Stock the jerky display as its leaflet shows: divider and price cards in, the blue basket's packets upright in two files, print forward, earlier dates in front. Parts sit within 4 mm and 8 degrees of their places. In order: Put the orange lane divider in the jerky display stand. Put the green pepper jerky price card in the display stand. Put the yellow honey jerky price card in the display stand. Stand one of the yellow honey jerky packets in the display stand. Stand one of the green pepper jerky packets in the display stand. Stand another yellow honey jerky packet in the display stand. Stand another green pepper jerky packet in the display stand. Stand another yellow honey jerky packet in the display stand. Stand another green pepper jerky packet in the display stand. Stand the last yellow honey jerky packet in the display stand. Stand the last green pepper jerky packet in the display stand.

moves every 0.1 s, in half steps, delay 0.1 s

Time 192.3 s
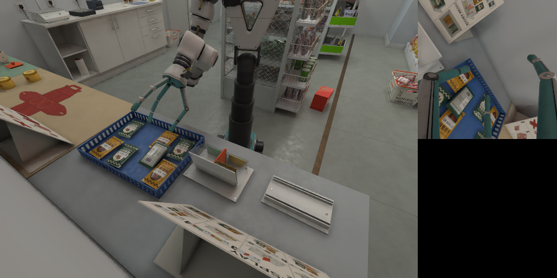C542 R454596379459560431410459517133t500445700i595555695m454527700e471611497

hold
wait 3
R498514515504500498500
R492532528509500493500
R484556546513500489500
R480570556518500485500
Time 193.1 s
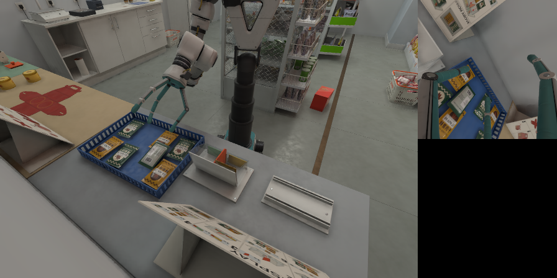C542 R453599380460562432410460516135t500444699i595555695m452528699e471611498

R475582564519500484500e488508563
R476584567520500482500e487504564
R477584566520500482500e486502562
R477578561519500484500e490500555
R482564550517500487500e493500543
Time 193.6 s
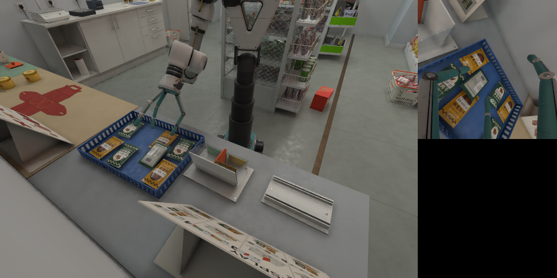C542 R449617394469575441406469511135t500444699i595555695m452528699e470613511

R486548538512502491500e493500531
R493526524508502495500e495498516
hold
R502500504
hold
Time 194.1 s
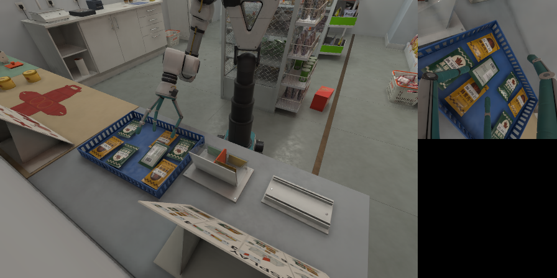C542 R446627402474581448404475510135t500444699i595555695m452528699e469613518

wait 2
R498516492502500501500
R493534484
R490546482503500502500
R492544486
R496536491
